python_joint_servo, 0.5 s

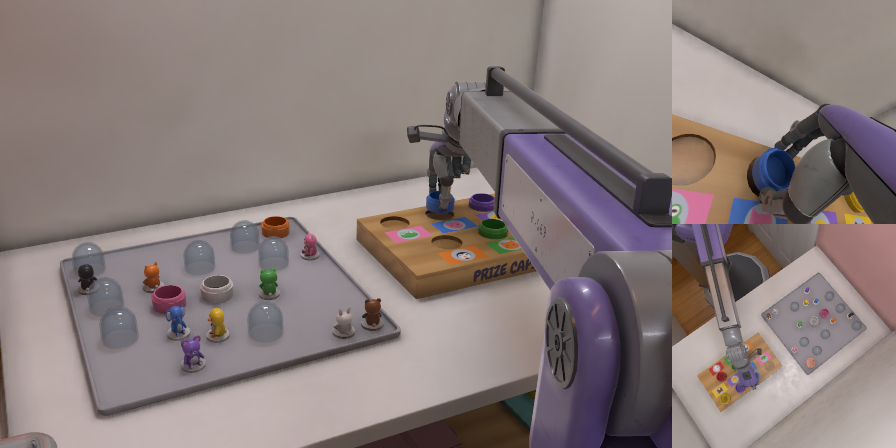R joints 59 85 240 2 -48 -2, 498 -698 76, 0 0 -100, 55 -84 0, 43, tips 15 16 122, 24 73 123, 6 74 123, -8 28 64, -17 31 57. Torso joints 641. Base. Camera 60 447 605, 44 -78 -43, -87 -49 0
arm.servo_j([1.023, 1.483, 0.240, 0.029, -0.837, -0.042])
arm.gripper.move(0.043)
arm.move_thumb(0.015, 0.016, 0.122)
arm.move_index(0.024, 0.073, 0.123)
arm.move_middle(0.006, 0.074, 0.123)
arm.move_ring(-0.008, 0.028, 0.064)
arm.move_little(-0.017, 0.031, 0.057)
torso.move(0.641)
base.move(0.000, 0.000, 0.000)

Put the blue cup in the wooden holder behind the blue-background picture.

arm.servo_j([1.023, 1.460, 0.241, 0.029, -0.814, -0.042])
arm.gripper.move(0.028)
arm.move_thumb(0.016, 0.035, 0.118)
arm.move_index(0.023, 0.064, 0.121)
arm.move_middle(0.006, 0.063, 0.120)
arm.move_ring(-0.008, 0.029, 0.063)
arm.move_little(-0.017, 0.031, 0.058)
